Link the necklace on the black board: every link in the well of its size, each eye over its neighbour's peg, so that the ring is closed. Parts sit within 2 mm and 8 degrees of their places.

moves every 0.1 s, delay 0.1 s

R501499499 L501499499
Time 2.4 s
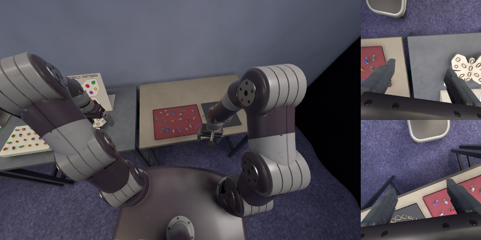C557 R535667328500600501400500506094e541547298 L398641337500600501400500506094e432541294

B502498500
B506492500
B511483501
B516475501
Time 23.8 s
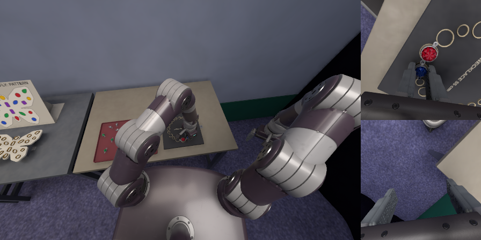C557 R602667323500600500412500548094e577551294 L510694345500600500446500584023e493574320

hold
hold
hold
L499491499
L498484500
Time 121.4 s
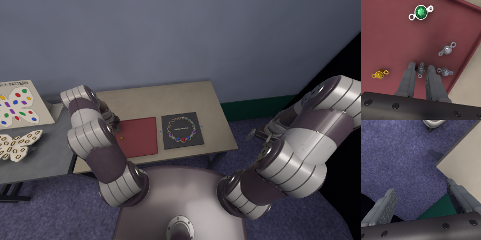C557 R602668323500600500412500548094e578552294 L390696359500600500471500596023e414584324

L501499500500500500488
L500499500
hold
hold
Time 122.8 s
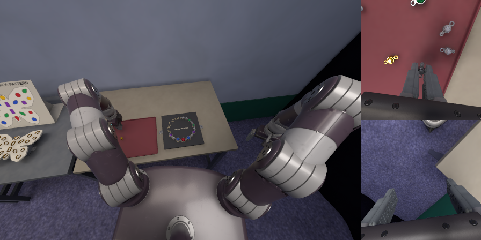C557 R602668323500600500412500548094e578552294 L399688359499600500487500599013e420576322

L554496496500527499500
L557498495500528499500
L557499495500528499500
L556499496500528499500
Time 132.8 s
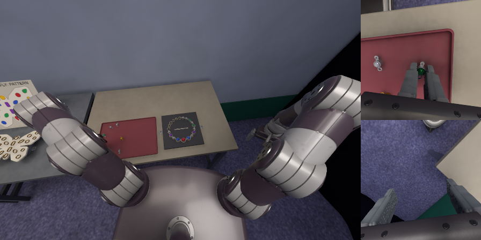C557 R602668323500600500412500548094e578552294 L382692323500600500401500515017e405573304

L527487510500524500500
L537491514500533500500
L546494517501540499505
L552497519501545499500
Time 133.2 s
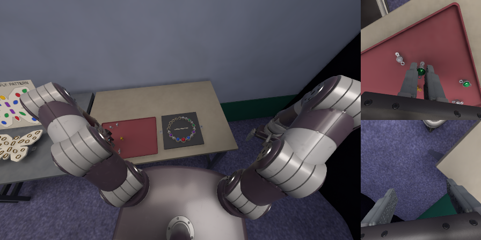C557 R602668323500600500412500548094e578552294 L394687328499600500415499553017e414567307

L554498521500548499500
L554499521500548499500
L554500521500548498500
L554500521501548498500
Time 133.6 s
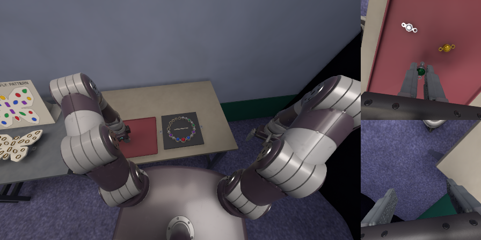C557 R602668323500600500412500548094e577552294 L418686338499600499471500596017e428565314

L555499521501548498500
L554499520500548498500
L554500521500548498500
L555500521500548498500
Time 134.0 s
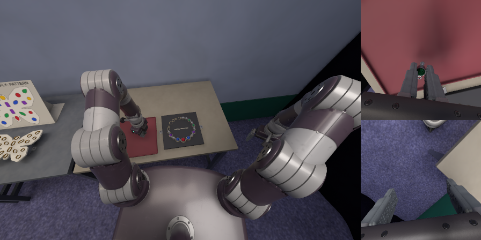C557 R602668323500600500412500548094e577552294 L441686347499600499542501591017e444565320

L554500522501548498500
L554501521501548498500
L549503519500543499500
L542504517500537499500
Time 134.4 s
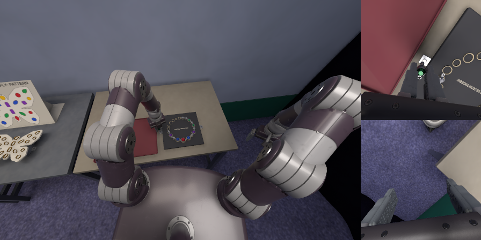C557 R602668323500600500412500548094e577552294 L465687357499600500591501541017e459568323

L530506512501527498500
L519507508501517498500
L509505504500509499500
hold
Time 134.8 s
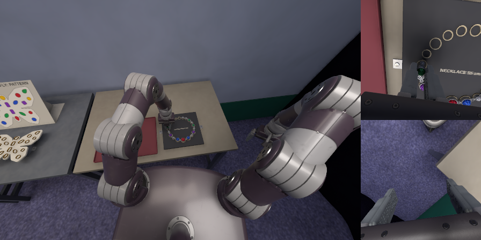C557 R602668323500600500412500548094e577552294 L477690362500600500600500506017e468573326

L500499499
hold
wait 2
L498500500
hold
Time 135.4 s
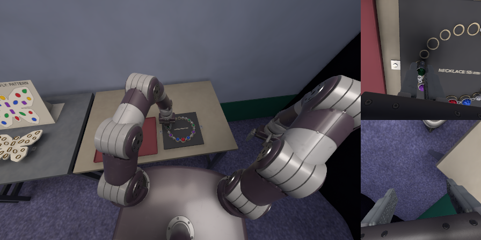C557 R602668323500600500412500548094e577552294 L477690362500600500600500505017e468573326

hold
hold
L499504498
L499508497
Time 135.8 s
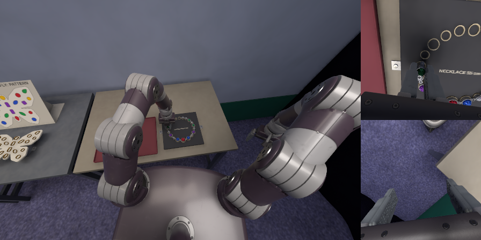C557 R602668323500600500412500548094e577552294 L477690362500600500600500505017e468573327

L499508498
L499506499
L499504499
L499503499
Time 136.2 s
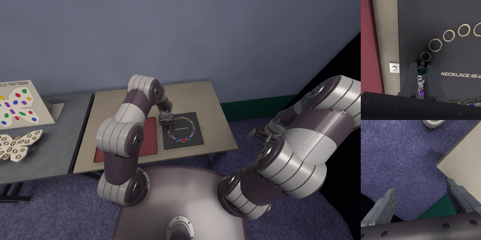C557 R602668323500600500412500548094e577552294 L477694362500600500600500505017e469576328

hold
L499500499501501500514
L499499499500501500507
L499499499500500500500
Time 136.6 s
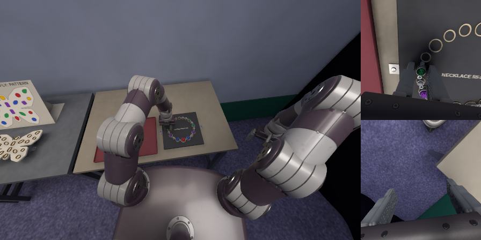C557 R602668323500600500412500548094e577552294 L476694362500600500600500504028e469577328

hold
hold
hold
L500491499
L499484500500499500500
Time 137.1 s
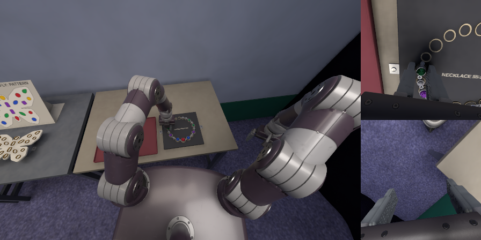C557 R602668323500600500412500548094e577552294 L476694362500600500600500504024e469577328

L493484500500494500500
L486488500500487500500
L477491502500477500500
L468494503500468500500
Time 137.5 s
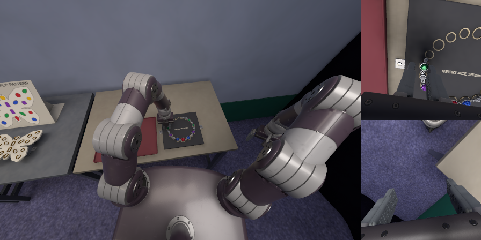C557 R602668323500600500412500548094e577552294 L474688362500600500599500514024e466572326

L461496503500460500500
L457498503500455500500
L454499503500453501500
L453499504500452501500
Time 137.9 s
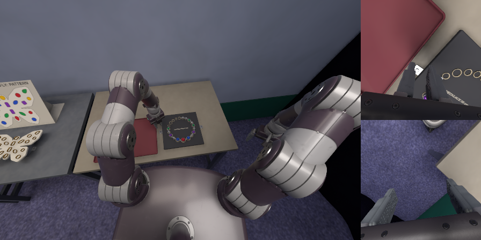C557 R602668323500600500412500548094e577552294 L458687363501600500575499566024e456570326

L453500504500452501500
L454500504500452501500
L454499504500453501500
L454499504500453501500
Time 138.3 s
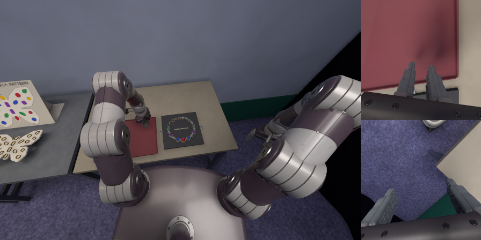C557 R602668323500600500412500548094e577552294 L438687365501600500512500599024e444571327

L454500504500453501500
L454500504500452501500
L454499504499452501500
L454499504499452501500
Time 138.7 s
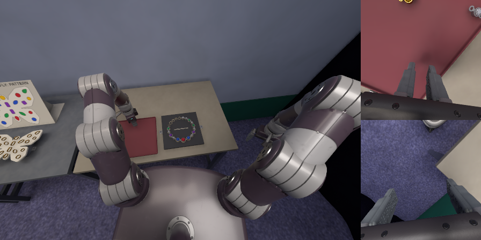C557 R602668323500600500412500548094e578552294 L418687367501600500443500582024e432574327

L454501504500453501500
L455502504500454501500
L459503503500458501500
L465506503500463501500
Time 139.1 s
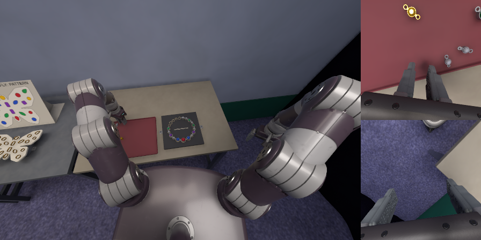C557 R602668323500600500412500548094e578552294 L398687369501600500403501525024e421580326

L474509502500473501500
L483510501500483501500
L492506501501491501500
L499502500
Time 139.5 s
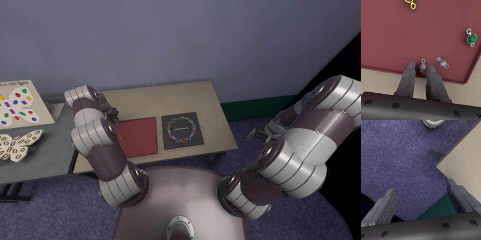C557 R602668323500600500412500548094e578552294 L386691370501600500402501482024e414587327

hold
hold
L500499499
hold
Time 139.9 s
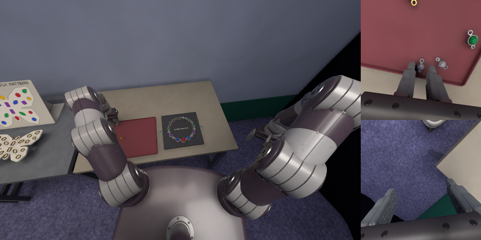C557 R602668323500600500412500548094e578552294 L385691370500600500402500480024e414588327

L500502499
L500506500
L500508500
L501508499
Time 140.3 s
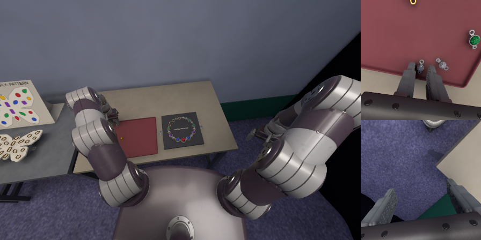C557 R602668323500600500412500548094e578552294 L385693370500600500402500480024e413589327

L501506499
L500503499
L500501499
hold
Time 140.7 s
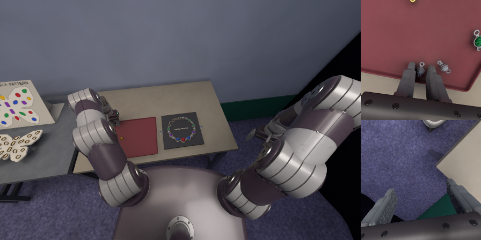C557 R602668323500600500412500548094e578552294 L385696370500600500402500480024e413591327

hold
L500499499500500500487
hold
hold
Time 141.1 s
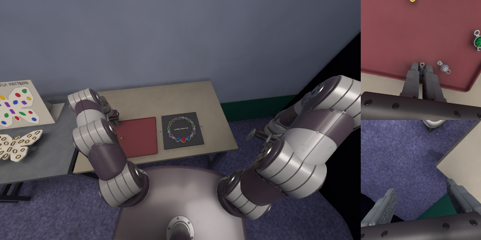C557 R602668323500600500412500548094e578552294 L385696370500600500402500480013e413591328

hold
L501499499500500500497
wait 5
L501499499
hold
hold
hold
L500491499
L502483499
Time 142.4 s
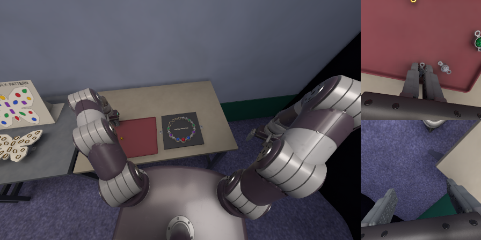C557 R602668323500600500412500548094e578552294 L385696370500600500402500480013e413591328

L508481499500501500500
L517483499500502500496
L529487498500504500500
L540490498500506500500
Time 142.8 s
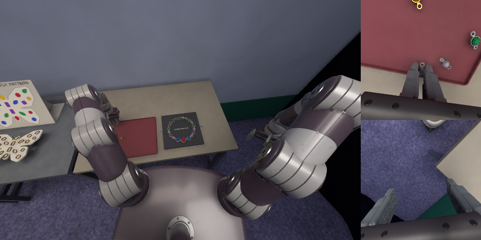C557 R602668323500600500412500548094e578552294 L389689370500600500402500481013e416584327

L550494498499507500500
L557496497499508499500
L559498497500509499500
L559499497500509499500
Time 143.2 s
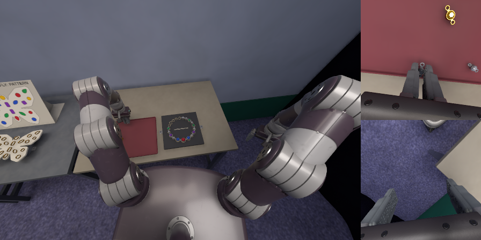C557 R602668323500600500412500548094e578552294 L410686370499600500400499492013e428577327

L559499497500509499500
L559499497500509499500
L559499497500508499500
L559499498500508499500
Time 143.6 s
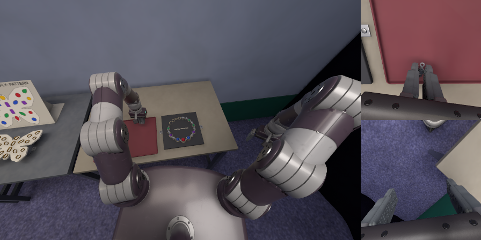C557 R602668323500600500412500548094e577552294 L436686369499600500400499505013e443573328

L559500497500509499500
L558501497500509499500
L553502498500508499500
L545504499500506499500
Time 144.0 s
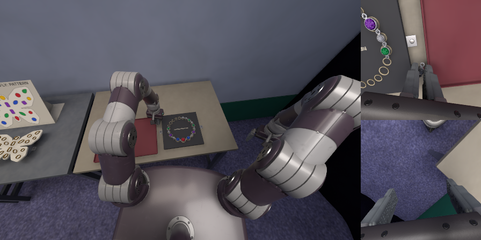C557 R602668323500600500412500548094e577552294 L462686368499600500402499518013e459573328

L533507499500505499500
L521507499
L510505499500501499500
hold
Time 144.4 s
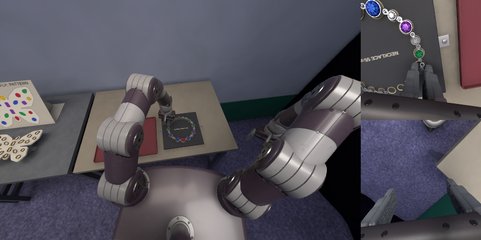C557 R602668323500600500412500548094e577552294 L477689368499600500403499525013e468576328

hold
hold
hold
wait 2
L498499499
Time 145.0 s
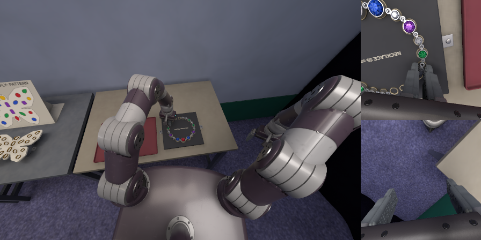C557 R602668323500600500412500548094e577552294 L478690368500600500403500525013e469576329

hold
hold
hold
L499504500
L499509500
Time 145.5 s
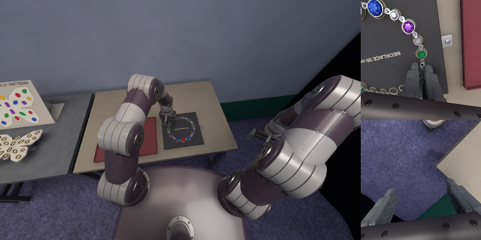C557 R602668323500600500412500548094e577552294 L477690368500600500403500525013e468576329

L499509500
L499506499
L499504499
L499502499
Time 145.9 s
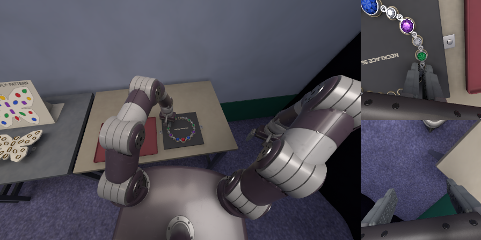C557 R602668323500600500412500548094e577552294 L477693368500600500403500525013e469579330

L499501499
L499500499500500500515
L499500499500500500507
hold
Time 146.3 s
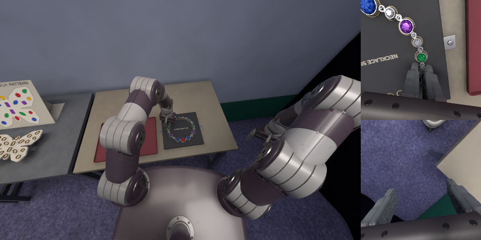C557 R602668323500600500412500548094e577552294 L477694368500600500403500525022e469579330

hold
hold
hold
L499491499
L498483499
